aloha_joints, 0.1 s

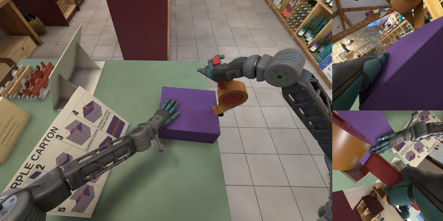R joints 1 60 17 127 73 -58 -107, 546 -362 352, 97 -15 -18, 4 87 -50, 0, tips 31 77 88, 20 100 126, 3 40 79, -8 21 79. L joints 68 13 -99 85 16 -24 62, 530 -180 65, 23 -34 -91, -53 74 -41, 30, tips 56 -104 75, 26 -144 97, 4 -153 102, -18 -144 97. Torso joints 319. Base. Head -25 58. Camera 223 -30 709, 48 -22 -85, -42 -91 0
[1.179, 0.235, -1.734, 1.492, 0.271, -0.419, 1.078, 0.31, 0.056, -0.104, 0.075, 0.026, -0.144, 0.097, 0.004, -0.153, 0.102, -0.018, -0.144, 0.097, 0.023, 1.048, 0.291, 2.212, 1.266, -1.006, -1.875, 0.00, 0.031, 0.077, 0.088, 0.020, 0.100, 0.126, 0.003, 0.040, 0.079, -0.008, 0.021, 0.079, 0.319, 0.000, 0.000, 0.000, -0.435, 1.013]

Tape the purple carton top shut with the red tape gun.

[1.205, 0.226, -1.772, 1.483, 0.326, -0.425, 1.067, 0.15, 0.055, -0.104, 0.075, 0.026, -0.140, 0.101, 0.004, -0.143, 0.112, -0.018, -0.142, 0.100, 0.173, 1.094, 0.095, 2.203, 1.191, -1.015, -1.783, 0.00, 0.030, 0.091, 0.068, 0.021, 0.099, 0.126, 0.003, 0.041, 0.074, -0.007, 0.019, 0.076, 0.319, 0.000, 0.000, 0.000, -0.435, 1.013]
